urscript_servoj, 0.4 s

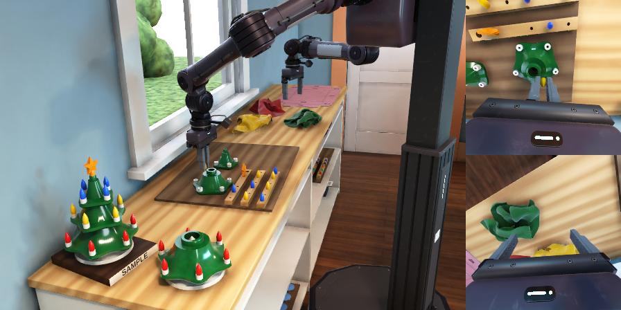R joints 29 6 14 63 -35 -93 19, 583 -310 165, 0 0 -100, 0 100 0, 110. L joints 44 61 -71 73 -62 -13 108, 443 426 101, 0 0 -100, -22 97 0, 12. Torso joints 889. Base. Camera -494 1368 626, 61 -71 -35, -77 -64 -4
servoj([0.5070, 0.1051, 0.2447, 1.0999, -0.6043, -1.6227, 0.3394]) # right
rq_move(0) # right
servoj([0.7728, 1.0591, -1.2384, 1.2758, -1.0878, -0.2312, 1.8901]) # left
rq_move(227) # left
set_torso([0.889])
set_base([0.000, 0.000, 0.0000])

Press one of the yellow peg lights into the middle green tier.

servoj([0.5038, 0.1039, 0.2461, 1.1041, -0.6054, -1.6235, 0.3398]) # right
servoj([0.8646, 0.8849, -1.2859, 1.0146, -1.0929, -0.2124, 1.8093]) # left
rq_move(255) # left
set_base([0.000, 0.000, 0.0005])
